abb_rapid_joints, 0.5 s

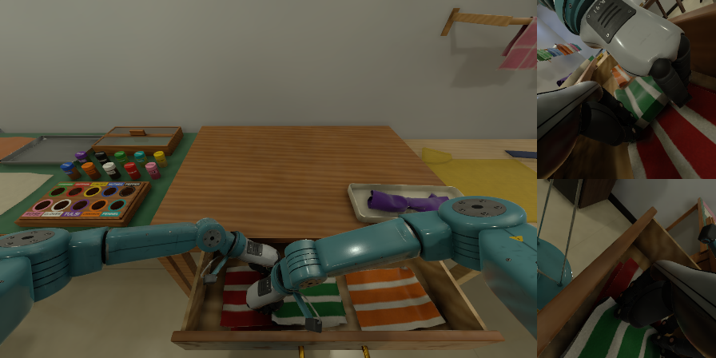R joints 81 23 -110 112 57 -48 10, 329 -2 731, -1 -19 -98, 1 98 -19, 0, tips 14 35 124, 22 49 125, 5 50 126. L joints 69 31 -95 93 98 -29 -48, 420 -4 731, 0 -22 -98, 1 98 -22, 0, tips 16 -37 125, 22 -51 126, 5 -50 125. Torso joints 245. Base. Head 0 42. Camera 177 0 1306, 74 0 -67, 0 -100 0
T_ROB_R: MoveAbsJ [80.6,22.5,-109.8,112.3,57.3,-47.6,10.1], vmax, fine, tool0;
T_ROB_R: g_MoveTo 0.0;
T_ROB_R: Set_thumb [14.5,35.5,124.3];
T_ROB_R: Set_index [22.0,48.8,125.2];
T_ROB_R: Set_middle [5.0,50.2,125.5];
T_ROB_L: MoveAbsJ [69.4,31.2,-95.4,93.4,97.6,-28.8,-47.9], vmax, fine, tool0;
T_ROB_L: g_MoveTo 0.0;
T_ROB_L: Set_thumb [16.0,-36.8,125.2];
T_ROB_L: Set_index [22.4,-50.8,125.8];
T_ROB_L: Set_middle [4.9,-50.2,125.1];
Set_torso [245.4];
Set_base [0.0,0.0,0.0];
Set_head [0.1,42.1];

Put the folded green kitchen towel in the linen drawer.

T_ROB_R: MoveAbsJ [80.6,22.6,-109.8,112.3,57.2,-47.6,10.2], vmax, fine, tool0;
T_ROB_R: g_MoveTo 22.5;
T_ROB_R: Set_thumb [15.3,28.9,124.1];
T_ROB_R: Set_index [21.4,65.6,125.6];
T_ROB_R: Set_middle [4.2,64.9,125.3];
T_ROB_L: MoveAbsJ [69.4,31.2,-95.3,93.4,97.7,-28.8,-48.0], vmax, fine, tool0;
T_ROB_L: g_MoveTo 22.2;
T_ROB_L: Set_thumb [15.1,-29.1,123.8];
T_ROB_L: Set_index [21.1,-65.4,124.9];
T_ROB_L: Set_middle [4.0,-64.5,124.7];
